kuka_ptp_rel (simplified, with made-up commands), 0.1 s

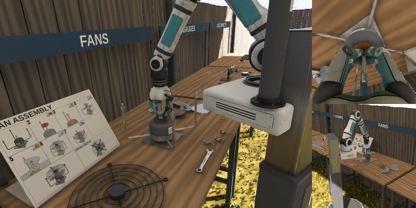R joints -34 25 126 1 29 4, 404 234 122, 0 0 -100, 87 50 0, 16, tips 0 -16 145, 14 -5 145, 10 13 145, -10 13 146, -15 -5 146. Torso joints 791. Base. Camera -349 757 526, 78 -51 -35, -57 -82 -6

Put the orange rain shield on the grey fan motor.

PTP_REL {A1 0.01, A2 0.01, A3 0.06, A4 0.00, A5 -0.06, A6 -0.01}
GRIP(1.7)
